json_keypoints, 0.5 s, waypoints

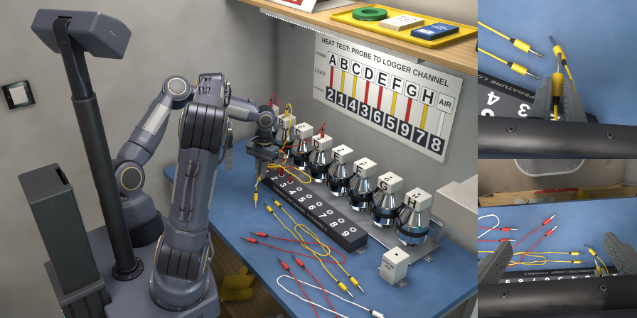R 307 33 346, 0 0 -100, 0 100 0, 110. L 545 156 117, -14 -5 -99, -30 95 0, 12. Base. Camera -215 -931 1030, 44 72 -54, 83 -55 -5
{"right": {"points": [307.3, 32.8, 466.0, 306.9, -32.4, 346.1, 306.9, 97.6, 345.9]}, "left": {"points": [562.1, 162.0, 235.8, 540.2, 171.7, 117.1, 549.7, 141.1, 117.2]}, "base": [0.0, 0.0, 0.000]}

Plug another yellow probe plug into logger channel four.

{"right": {"points": [307.3, 32.6, 466.0, 306.9, -32.6, 346.2, 306.9, 97.4, 345.9]}, "left": {"points": [545.2, 98.6, 284.9, 585.2, 113.7, 172.4, 587.9, 93.9, 172.4]}}
